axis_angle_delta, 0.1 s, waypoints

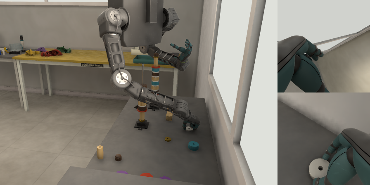R 386 65 15, -33 20 -92, 53 85 -1, 27, tips 15 18 124, 15 76 125, 6 44 68, -10 40 60. L 205 151 492, -18 -76 63, -96 -2 -29, 96, tips 15 12 123, 21 -106 124, 4 -106 125, -13 -107 122. Base. Camera 1085 -1022 695, -68 65 -34, 69 73 1

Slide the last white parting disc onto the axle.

right position: -0.3 -0.3 1.5; rotation: 0.89 -0.44 0.05 0.7; gripper: 1.3; thumb: 0.0 0.5 -0.1; index: 0.0 -0.6 -0.1; middle: 0.0 0.0 -0.2; ring: 0.0 0.1 -0.1
left position: 0.0 0.0 0.0
base: 0.0 0.0 0.0
